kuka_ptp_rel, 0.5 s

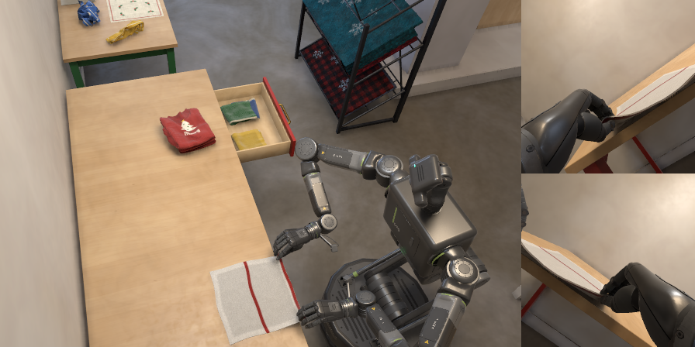R joints 82 51 -112 129 -33 -78 109, 517 -138 812, 75 11 -66, 65 9 75, 0, tips 15 40 125, 22 51 126, 4 51 126, -12 45 120, -27 49 110. L joints 92 41 -122 126 -28 -83 115, 528 104 811, 75 -12 -66, -65 10 -76, 0, tips 16 -44 122, 22 -57 125, 5 -54 124, -13 -50 122, -28 -53 109. Torso joints 174. Base. Camera 966 600 2383, -26 -56 -78, -93 35 6

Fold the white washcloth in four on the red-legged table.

R: PTP_REL {A1 5.97, A2 1.20, A3 2.07, A4 2.73, A5 11.35, A6 2.48, A7 -4.09}
R: SET_ring({ring_x 0.0, ring_y 0.9, ring_z 0.0})
L: PTP_REL {A1 5.21, A2 1.65, A3 3.47, A4 2.89, A5 11.18, A6 3.63, A7 -4.24}
